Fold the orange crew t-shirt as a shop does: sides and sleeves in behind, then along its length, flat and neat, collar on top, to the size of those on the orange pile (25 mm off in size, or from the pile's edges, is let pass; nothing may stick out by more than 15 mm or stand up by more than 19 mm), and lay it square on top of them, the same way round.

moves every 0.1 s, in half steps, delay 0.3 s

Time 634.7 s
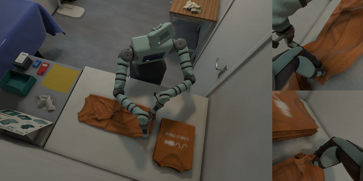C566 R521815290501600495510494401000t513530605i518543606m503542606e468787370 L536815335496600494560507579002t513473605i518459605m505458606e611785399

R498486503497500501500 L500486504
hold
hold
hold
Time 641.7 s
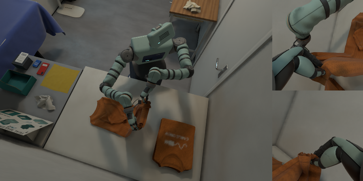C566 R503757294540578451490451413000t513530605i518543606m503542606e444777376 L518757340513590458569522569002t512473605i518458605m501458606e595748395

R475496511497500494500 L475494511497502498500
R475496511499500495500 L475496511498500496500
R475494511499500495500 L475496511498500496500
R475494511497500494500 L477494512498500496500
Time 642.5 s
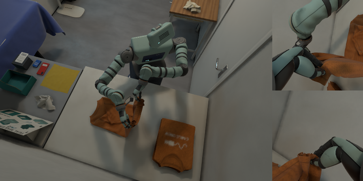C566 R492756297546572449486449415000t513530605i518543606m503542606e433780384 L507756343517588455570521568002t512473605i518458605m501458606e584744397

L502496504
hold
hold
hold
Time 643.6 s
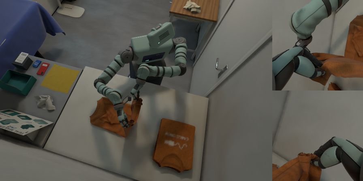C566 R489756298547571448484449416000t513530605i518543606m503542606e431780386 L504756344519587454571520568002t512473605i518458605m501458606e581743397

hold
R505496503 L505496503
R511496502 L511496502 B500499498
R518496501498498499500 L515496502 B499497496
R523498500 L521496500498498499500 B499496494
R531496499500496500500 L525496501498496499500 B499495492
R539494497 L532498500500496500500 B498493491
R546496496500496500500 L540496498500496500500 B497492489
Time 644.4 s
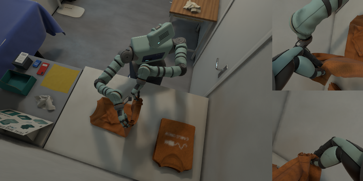C566 R490756298547571447484448416000t513530605i518543606m503542606e431781385 L504756344519587454571520567002t512473605i518458605m501458606e581743397

R550496497500494500500 L544496500500494500500 B497491487
R558496496498494499500 L548496500500494500500 B498490486
R565496496498494499500 L552496498500494500500 B497489484
R570496494500492500500 L559498494502492501500 B496488482
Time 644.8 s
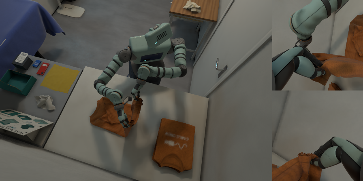C566 R490756298547571448484449416000t513530605i518543606m503542606e431781384 L504756344519587454571521567002t512473605i518458605m501458606e582744394

R573494493500492500500 L564496497500492500500 B496487482
R577494494499492502500 L565494498500492500500 B497487481
R582496494499492502500 L569496496501490498500 B496486479
R586496491498492499500 L572496495501490498500 B496485478
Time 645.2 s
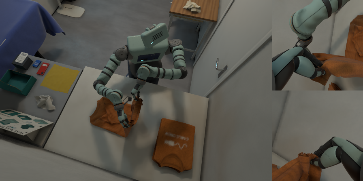C566 R489756298548571448484449416000t513530605i518543606m503542606e430781383 L504756344518587454571521567002t512473605i518458605m501458606e582745391

R586496494498492499500 L573496498500492500500 B496485478
R589496493500490500500 L574496496500492500500 B495485478
R593496491500490500500 L579498495500490500500 B495484478
R592494493498492499500 L578496496500490500500 B495484477
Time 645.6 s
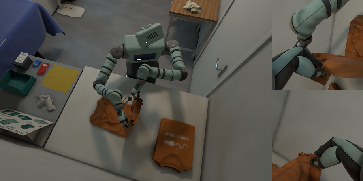C566 R489756298547571448484448416000t513530605i518543606m503542606e429781383 L504756344519587454571521568002t512473605i518458605m501458606e582745388

R590496492498492499500 L576496495501490498500 B495484477
R590496492498490499500 L576496495501490498500 B496484477
R590496492500490500500e563480483 L575496494500490500500 B496485477
R588496491500492500500e562476485 L573498493502490501500 B495485478
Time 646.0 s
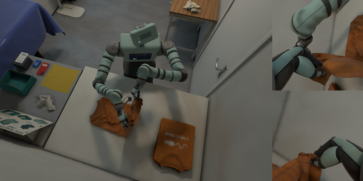C566 R489756298547571448484448416000t513530605i518543606m503542606e429779385 L504756344518587453571521567002t512473605i518458605m501458606e582747387

R586496494498492499500 L572496495503492499500 B496485478
R581494496498492499500 L568496498501492498500 B496486479
R576496493500492500500 L565498496500492500500 B496486480
R573496493500492500500 L562496496500492500500 B496487481
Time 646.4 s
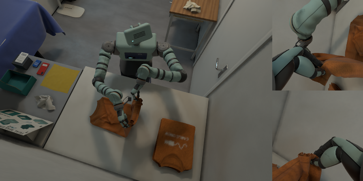C566 R489756298547571448484449416000t513530605i518543606m503542606e429775388 L504756344518587454571521567002t512473605i518458605m501458606e582748386

R568496493498494499500 L558496496500492500500 B496488482
R565496496498494499500 L555496497500492500500 B497489484
R559496497499494502500 L549496498501494498500 B497490485
R551498495500496500500 L543498497501494498500 B497490486
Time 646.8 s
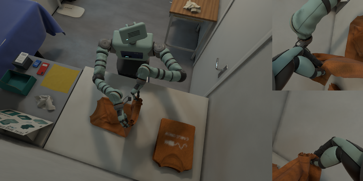C566 R489756298548571448484449416000t513530605i518543606m503542606e430771392 L504756344518587454571521567002t513473605i518458605m501458606e581748387

R545496498498496499500 L538496499 B498491488
R537496500498496499500 L531496499498496499500 B498493490
R531496499500496500500 L524496498500496500500 B498495492
R525496501 L521496500500496500500 B499496494
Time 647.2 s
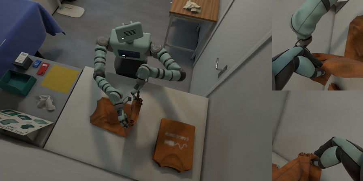C566 R489756298547571448484449416000t513530605i518543606m503542606e432766397 L504756344518587454571520567002t513473605i518458605m501458606e580749389

R518496501 L515496502 B499497495
R508496502 L508498502 B499498497
hold
L498496503
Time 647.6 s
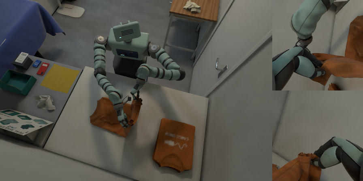C566 R489756298547571448484448416000t513530605i518543606m503542606e434763399 L503756344518587454571521567002t513473605i518458605m501458606e580749391

hold
hold
hold
hold
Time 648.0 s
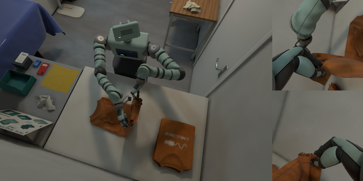C566 R489756298547571447483448416000t513530605i518543606m503542606e434762400 L503756344518587454571521567002t513473605i518458605m501458606e580749391

hold
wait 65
R489506507501500498500 L490506506499500497500
R481514510500502496500 L482514508498500496500
R478516510500502496500 L479516509499500495500
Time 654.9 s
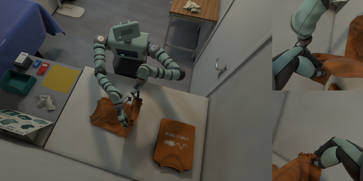C566 R489756298547571447483448416000t513530605i518543606m503542606e434762400 L504756344518587454571521567002t513473605i518458605m501458606e580749391

R478516510502502497500 L479516509499500495500
R481518510503502495500 L479516509499500495500
R481516510501500494500 L481516510
R479516509500500496500 L481516510499500497500
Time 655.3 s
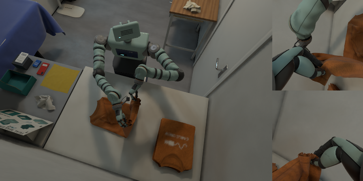C566 R485760299548570447481449416000t513530605i518543606m503542606e430767400 L500760345521586453572519567001t513473605i518458605m501458606e578750390

R479518509502502497500 L479516509499500495500
R481518510502502497500 L479516509499500495500
R481516510500500496500 L479516509499500495500
R479516509501500494500 L479516509499500495500
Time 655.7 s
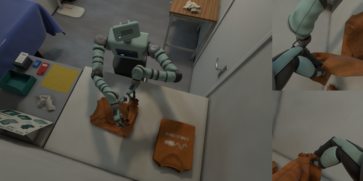C566 R481764300550569447478451415000t513530605i518543606m503542606e426772400 L496764346524585453572517567001t513473605i518458605m501458606e574751387

R479516509503502495500 L479516509499500495500
R481516510502502497500 L481516510
R481518510502502497500 L482518508498500496500
R479518509502502497500 L482518508499500495500
